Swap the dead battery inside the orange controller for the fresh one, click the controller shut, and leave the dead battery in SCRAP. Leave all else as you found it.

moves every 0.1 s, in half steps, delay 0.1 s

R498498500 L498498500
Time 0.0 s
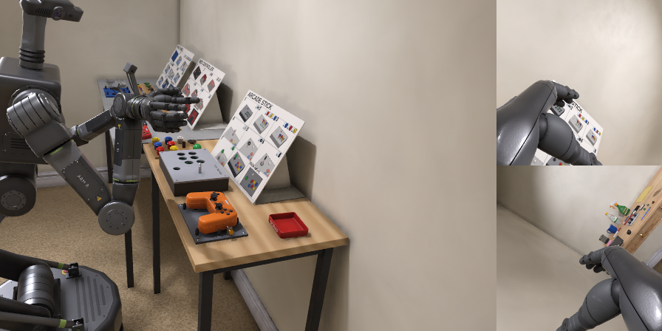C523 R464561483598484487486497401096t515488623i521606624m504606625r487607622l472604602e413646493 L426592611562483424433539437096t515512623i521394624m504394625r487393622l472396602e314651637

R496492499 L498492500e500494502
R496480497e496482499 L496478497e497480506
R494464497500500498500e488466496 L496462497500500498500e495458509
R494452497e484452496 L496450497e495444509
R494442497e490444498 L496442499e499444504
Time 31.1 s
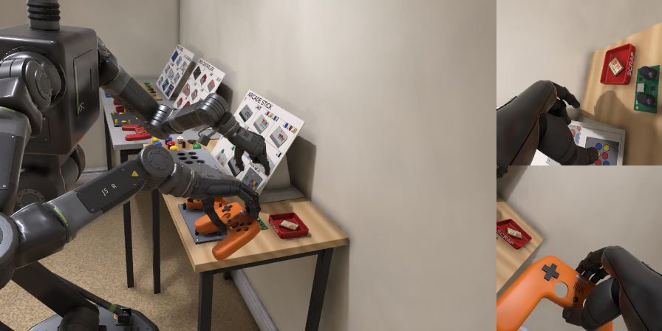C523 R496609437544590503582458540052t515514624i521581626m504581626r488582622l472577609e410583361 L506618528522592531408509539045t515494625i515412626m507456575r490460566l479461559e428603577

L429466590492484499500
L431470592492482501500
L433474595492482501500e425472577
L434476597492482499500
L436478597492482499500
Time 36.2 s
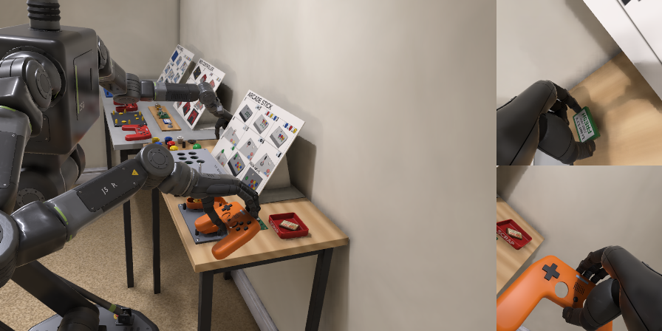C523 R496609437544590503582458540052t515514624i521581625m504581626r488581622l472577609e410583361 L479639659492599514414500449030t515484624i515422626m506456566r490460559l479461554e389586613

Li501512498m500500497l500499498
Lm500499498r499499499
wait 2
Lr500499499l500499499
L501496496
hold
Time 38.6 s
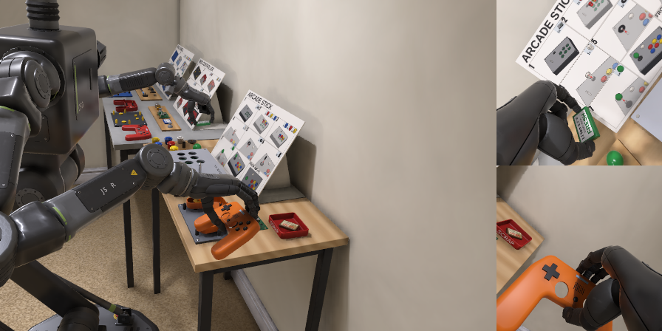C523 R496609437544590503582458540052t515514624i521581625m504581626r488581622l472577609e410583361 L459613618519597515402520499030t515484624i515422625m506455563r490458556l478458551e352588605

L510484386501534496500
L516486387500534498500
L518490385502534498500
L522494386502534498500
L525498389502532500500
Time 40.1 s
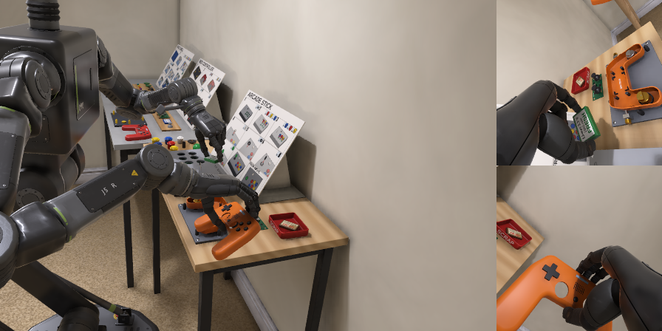C523 R496609437544590503582458540052t515514624i521581625m504581626r487582622l472577609e410583361 L478616530523597503437512576030t516484625i515422626m506455563r490457556l478458551e404600598

L530542399507532509500
L527550403507532509500
L521560414507528509500
L514566433507522507500t499489498
L508562459503514505500
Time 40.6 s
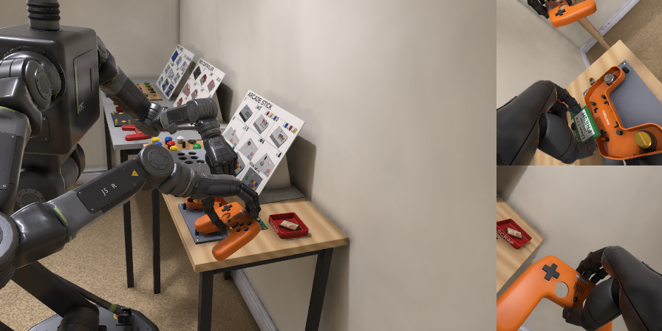C523 R496609437544590503582458540052t515514624i521581625m504581626r487582622l472577609e410583361 L484627508516599504457503590030t516484625i515422626m506455563r490457556l478458551e419605583

L502548484
L498534500
L499522504
L500514502500500500500
hold
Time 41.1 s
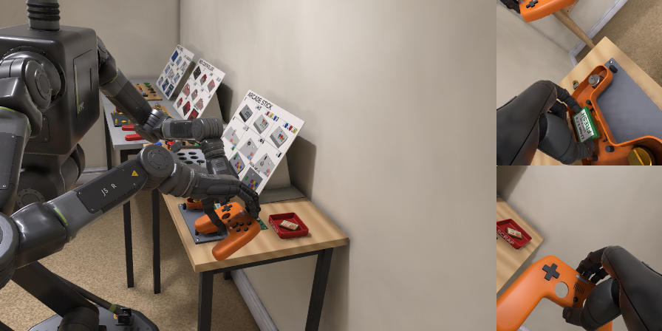C523 R496609437544590503582458540052t515514624i521581625m504581626r487582622l472577609e410583361 L485639503514599505462501593030t514484624i515422626m506455563r490457556l478458551e420608579

hold
hold
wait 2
L499498504
L499498506
Lt502489498
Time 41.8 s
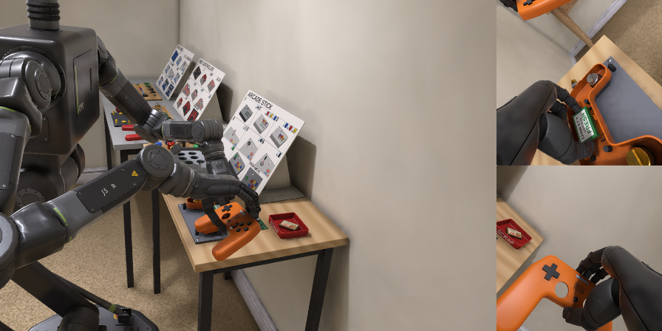C523 R496609437544590503582458540052t515514624i521581625m504581626r487582622l472577609e410583361 L485640503514599505462501593030t514484624i515422626m506455563r490457556l478458551e420608579

hold
hold
L498502502
L497506504500500502500
L497510504
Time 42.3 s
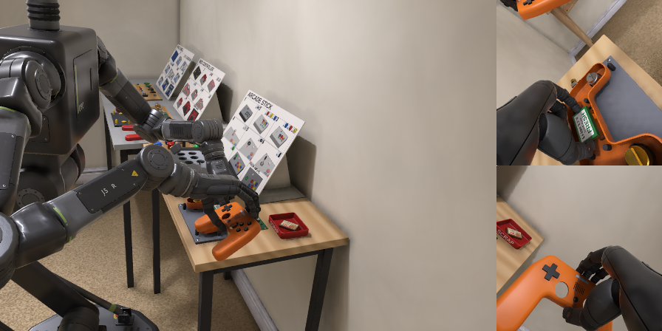C523 R496609437544590503582458540052t515514624i521581625m504581626r487582622l472577609e410583361 L485640503514599505462501593030t516484624i515422626m506455563r490457556l478458551e419608579

L500508502
L500508500
L500508500
hold
L498502502
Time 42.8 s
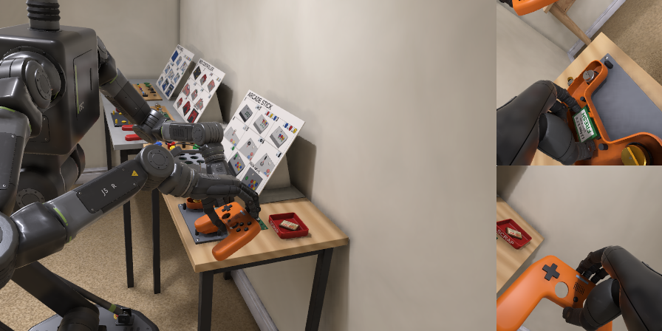C523 R496609437544590503582458540052t515514624i521581625m504581626r487582622l472577609e410583361 L485642503513599505462500593030t515484624i515422626m506455563r490457556l478458551e419608579

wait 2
Lt500494500i501506500
Lt501500500i500501500
Lt500501500i500499500
Lt500501500i500498500
Lt500502500i500498500
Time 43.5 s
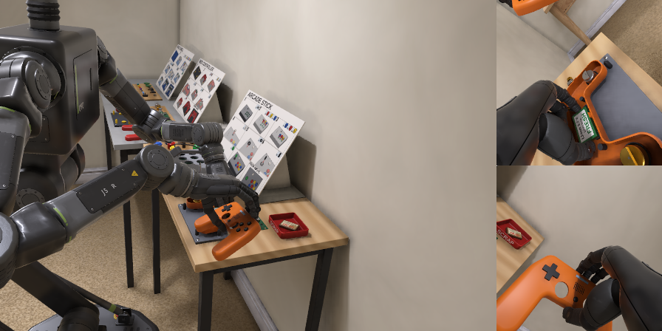C523 R496609437544590503582458540052t515514624i521581625m504581626r487582622l472577609e410583361 L485642503514599505462501593032t515485624i515421626m506455563r490457556l478458551e419608579

Lt500503500i500497500
Lt500509500i500491500m500501504r500502503l500501503
Lt500509500i500488499m500500506r500503504
Li501488499m500500506r500502506l501502506
Lm500500506r500500504l501501503
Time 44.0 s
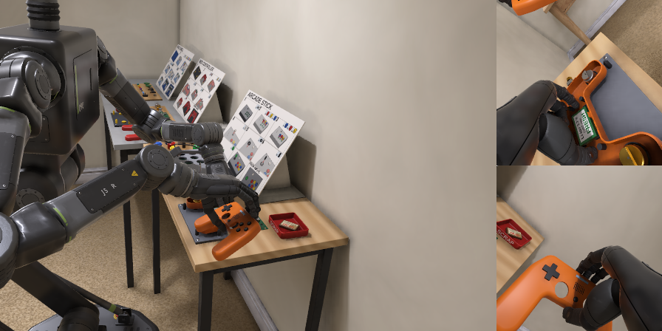C523 R496609437544590503582458540052t515514624i521581625m504581626r487582622l472577609e410583361 L485643503513599505462500593048t515495624i515408625m506456569r490460560l478460554e419608579

Li500501500m500501505r500500503
Li500504500r500500502l500500502
L500488502i500504501r500500502
L500470502t501501501m500500501r500500502
L506454501498500498500t501505500i500496500r500500502l500500502
